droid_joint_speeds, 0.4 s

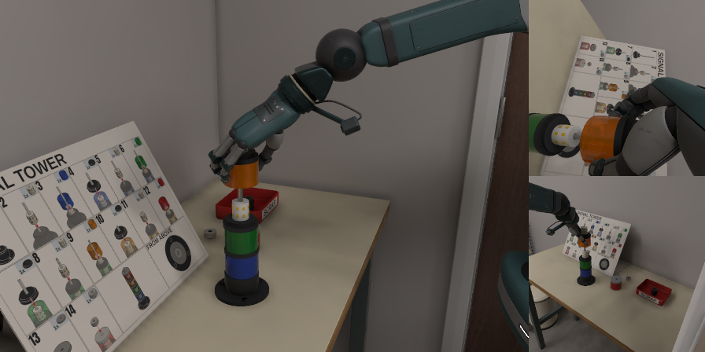R joints -6 2 105 25 -47, 611 47 230, 37 -40 -84, 74 67 0, 51, tips 15 12 124, 24 78 125, 6 78 126. Torso joints 480. Camera 483 840 506, 11 -93 -34, -99 -11 0

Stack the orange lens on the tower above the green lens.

[0.00, 0.02, 0.06, -0.08, 0.00, 0.62, 0.000, 0.000, 0.000, 0.000, 0.000, 0.000, 0.000, 0.000, 0.000, 0.000]
